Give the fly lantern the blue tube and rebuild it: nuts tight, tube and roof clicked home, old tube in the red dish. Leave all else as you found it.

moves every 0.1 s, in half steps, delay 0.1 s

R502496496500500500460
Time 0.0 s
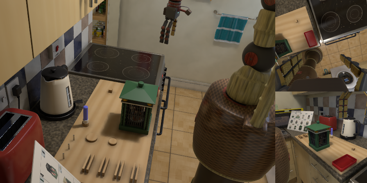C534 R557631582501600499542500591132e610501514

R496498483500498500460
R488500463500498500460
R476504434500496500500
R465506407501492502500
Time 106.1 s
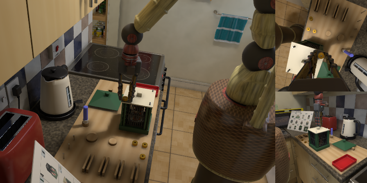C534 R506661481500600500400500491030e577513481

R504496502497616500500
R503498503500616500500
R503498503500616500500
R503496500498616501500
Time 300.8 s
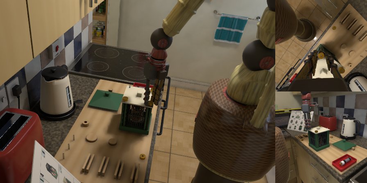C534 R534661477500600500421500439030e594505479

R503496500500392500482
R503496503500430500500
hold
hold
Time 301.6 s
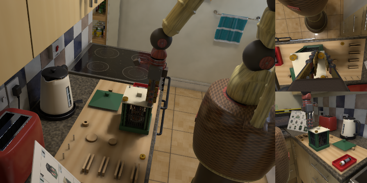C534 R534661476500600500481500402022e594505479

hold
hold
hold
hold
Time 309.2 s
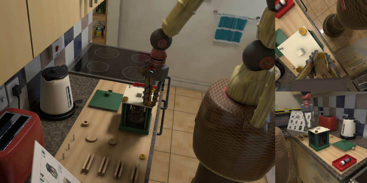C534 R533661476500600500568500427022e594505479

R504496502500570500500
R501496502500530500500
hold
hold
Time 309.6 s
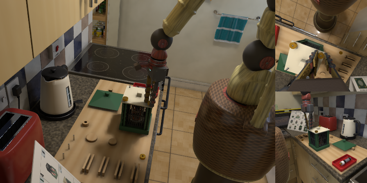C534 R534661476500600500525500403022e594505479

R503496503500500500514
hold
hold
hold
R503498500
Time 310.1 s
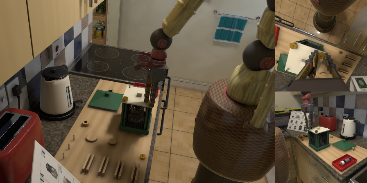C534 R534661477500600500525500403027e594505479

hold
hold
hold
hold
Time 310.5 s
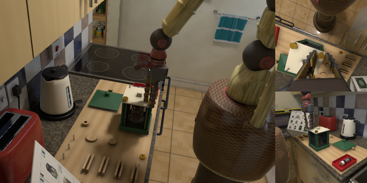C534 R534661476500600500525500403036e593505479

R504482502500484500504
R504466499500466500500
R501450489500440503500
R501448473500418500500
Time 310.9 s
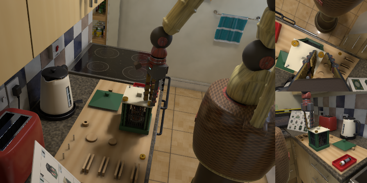C534 R533658476500600500536500407036e596504479

R497462446500404500500
R493486423500398500500
R492510415500394500500
R492524421500394500500
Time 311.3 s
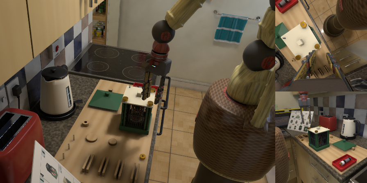C534 R533651466499600500585501447040e600501476

R495544434500394500500
R498562444500394500500
R500574453500396500500
R498580457498396501500
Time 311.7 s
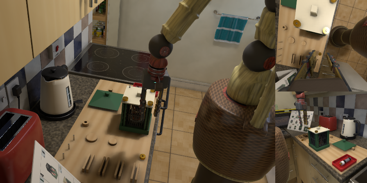C534 R531660451500600501598500522040e592506469

R498584460498394501500
R498586460498396501500
R499584462498402501500
R500582466498414501500
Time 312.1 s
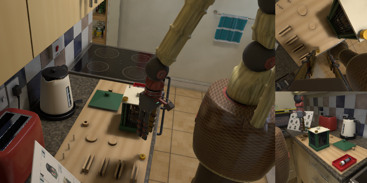C534 R530677442500600501556499583040e579517461

R502570480498446501500
R502556493498476501500
R503530500
hold
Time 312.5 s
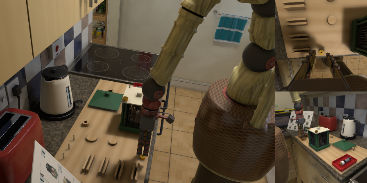C534 R529692437501600500517500599040e570527454

hold
hold
hold
hold
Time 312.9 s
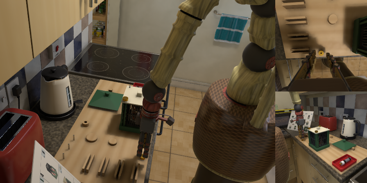C534 R529693437500600500517500599040e569528454

hold
R504512502
R507528502
R507538502
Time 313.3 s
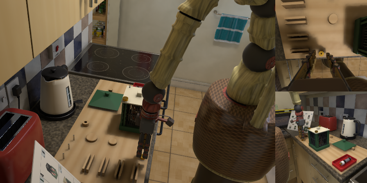C534 R529696437500600500517500599040e569529454

R503534500
R501518502
hold
R504496502
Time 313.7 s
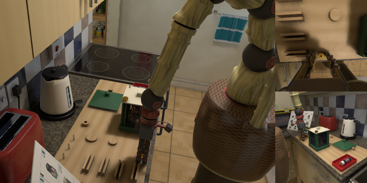C534 R529702437500600500517500599040e565534452

R506496501500498500472
hold
R501496502
hold
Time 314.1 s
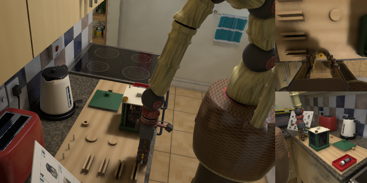C534 R530702437500600500516500599040e565534452

hold
hold
hold
hold
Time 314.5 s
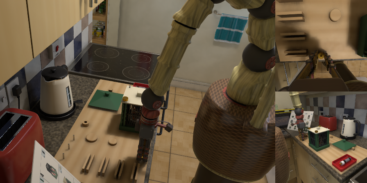C534 R530702437500600500516500599023e565534453

hold
hold
hold
hold
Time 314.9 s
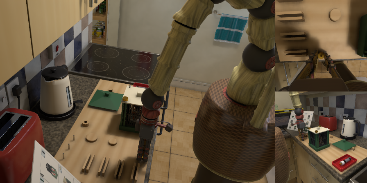C534 R530702437500600500516500599022e565534453

R503480500501488502500
R501460502501474502500
R498432507500454500500
R494414518500436500500
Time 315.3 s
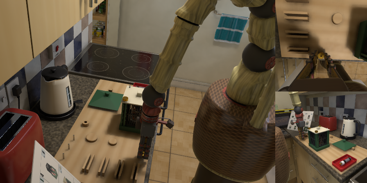C534 R529697437500600500504500600022e567531453

R486402530500424500500
R482400541502420499500
R477400545502420499500
R476402546503420500500
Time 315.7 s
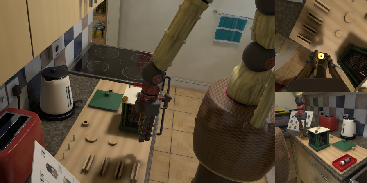C534 R526677444500600499451501587022e576519461

R476402546503418500500
R477402548503418500500
R476408556503416500500
R476420569503412500500
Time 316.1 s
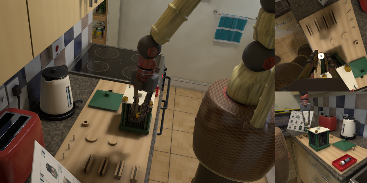C534 R521657453499600499411500546022e586509469

R479444587503410500500
R482468601503412500500
R485488608503414500500
R485496611503416500500
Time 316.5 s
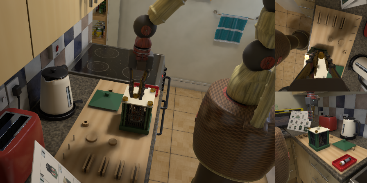C534 R516648471500600499401500484022e591504477

R488500611503418500500
R488500611503420500500
R489500605504424502500
R489500597504428502500
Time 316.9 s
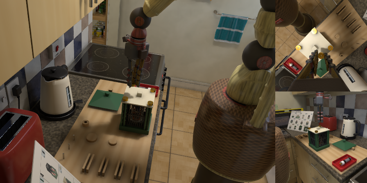C534 R513648494500600499427500432022e588505485

R493500576503444500500
R496498552503462500500
R499498527501480502500
hold
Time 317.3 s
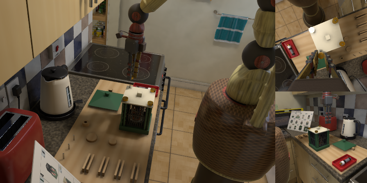C534 R511648508500600500456500410022e586507491

R504498502
hold
hold
hold
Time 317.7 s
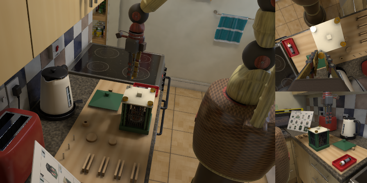C534 R511649508500600500457500410022e586507492

hold
hold
R502512499
R503528497
R503536497
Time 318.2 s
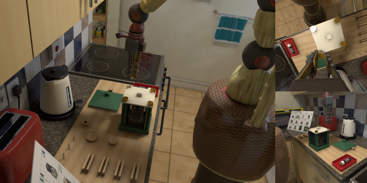C534 R510649508500600500457500410022e585507492

R502530499
R503526500
R506522501
R504512502
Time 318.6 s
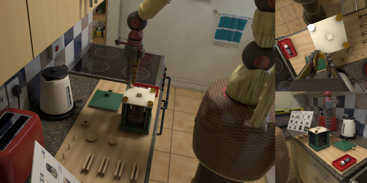C534 R510657508500600500457500410022e581510493

hold
hold
hold
hold
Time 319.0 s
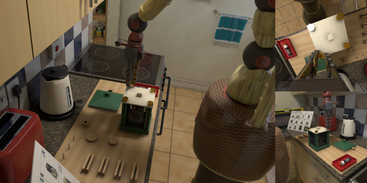C534 R510658508499600500457500410022e580511493

hold
R506498501
R506492501
hold
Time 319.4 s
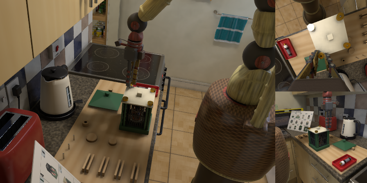C534 R510658508500600500457500410022e580511493

R506494501
R507500499
R504506499
hold
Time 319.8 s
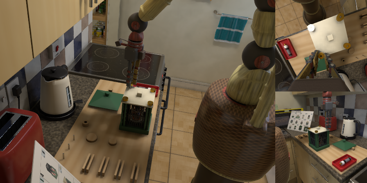C534 R511658508500600500457500410022e581511493

hold
hold
hold
R504504502
R503512500
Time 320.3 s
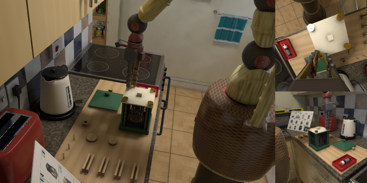C534 R511659508500600500457500410022e580511493

R503514500
R503510500
hold
R503508500
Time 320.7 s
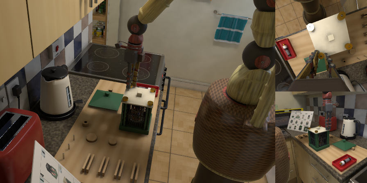C534 R511660508500600500457500410022e579512493

R503500500
R503492500
R503490500
hold
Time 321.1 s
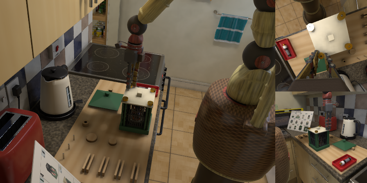C534 R511660508500600500457500410022e579512493

hold
R503494500500546500500
R503500500500592500500
R504504502498614501500
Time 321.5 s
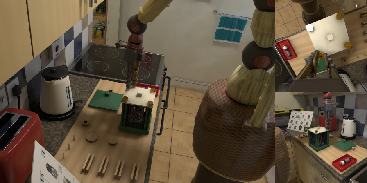C534 R511660508500600500447500415022e580512493

R503500500498614501500
R503498500498616501500
R504498502498616501500
R504498502498616501500
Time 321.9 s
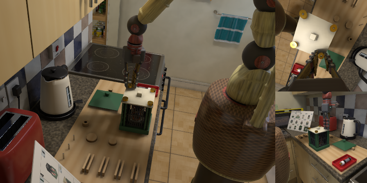C534 R511660508500600501402500481022e579512493

R504498502498616501500
R504498502497616503500
R504498502497614503500
R504498502498614501500
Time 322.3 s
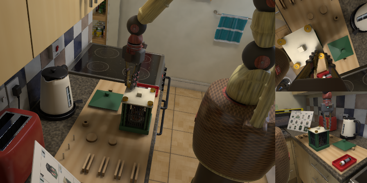C534 R511660508500600501420500560022e579512493

R504498502498616501500
R504498502498616501500
R504498502497616500500
R504498502497616500500
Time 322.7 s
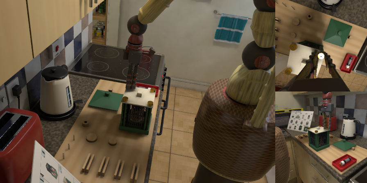C534 R511660508500600500491500600022e579512493

R504498502498616501500
R504498502498614501500
R504498502498614501500
R504498502498616501500
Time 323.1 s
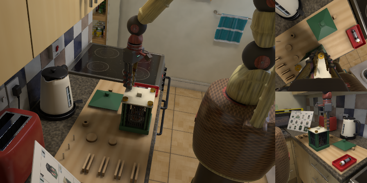C534 R511660508500600501567499574022e579512493

R504498502497616503500
R504498502497616503500
R503498500498616501500
R503498500498616501500
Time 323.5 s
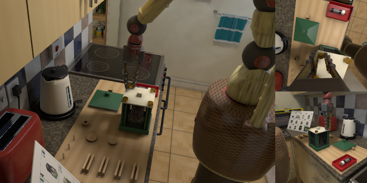C534 R511661508500600500600500500022e579512493

R503498500498614501500
R503498500498614501500
R503498500498616501500
R503498500498616501500
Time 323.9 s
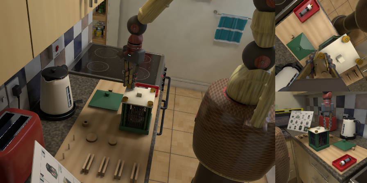C534 R511661508500600500568500426022e579512493

R503498500498608501510
R503498500498572501508
R503498500498532501500
hold
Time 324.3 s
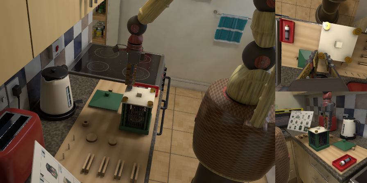C534 R511661508500600500503500400022e579512493

R503498500500494500500
R504496502500454500500
R504496502500412500500
R504496502500390500500
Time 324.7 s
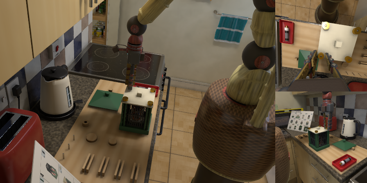C534 R511661508500600500512500401030e579512493

R503496500500384500500
R503496500500384500500
R503496500500384500500
R504498502501384502500
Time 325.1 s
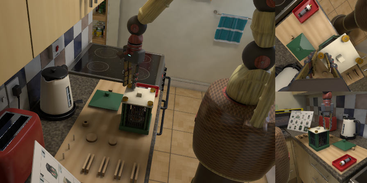C534 R511661508500600500580500440030e579512493

R503498503501384502500
R504496502500384500500
R503496500502384499500
R503496500502384499500
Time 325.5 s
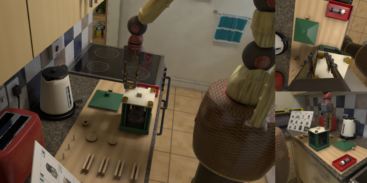C534 R511661508500600500598500519030e579512493

R503498500500384500500
R503496500500384500500
R504496502501384502500
R504496502501384502500
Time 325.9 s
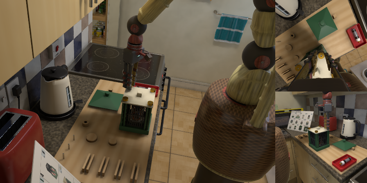C534 R511661508500600500552500586030e579512493

R504498502500384500500
R501498502502384499500
R501496502503384500500
R503496500501384502500
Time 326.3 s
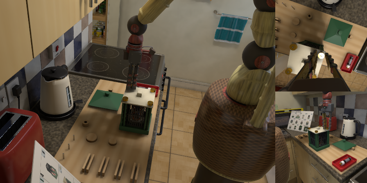C534 R511661508500600500471500596030e579512493

R504496499500384500500
R504498502500384500500
R503498503501384502500
R501498502501384502500
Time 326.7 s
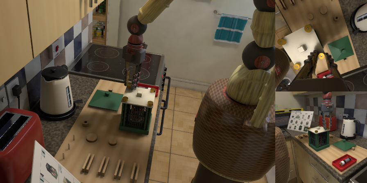C534 R511661508500600500409500543030e579512493

R503496500503384500500
R503496500502384499500
R503496500500384500500
R503496500500384500500
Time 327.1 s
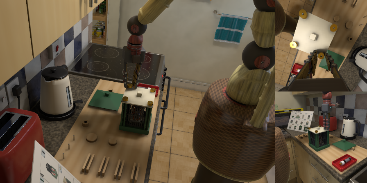C534 R511661508500600500408500461030e579512493

R504496502501392502482
R504496502501430502500
hold
R503498500500496500500
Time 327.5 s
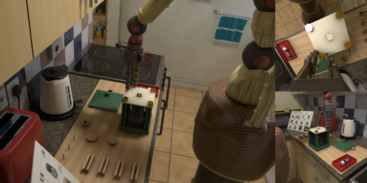C534 R511661508500600500455500411030e579512493

R503498500
hold
hold
hold
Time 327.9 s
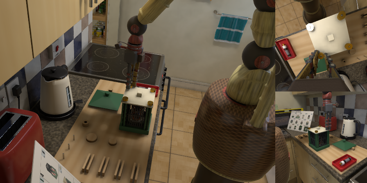C534 R511661507500600500457500410023e579512493

hold
hold
hold
hold
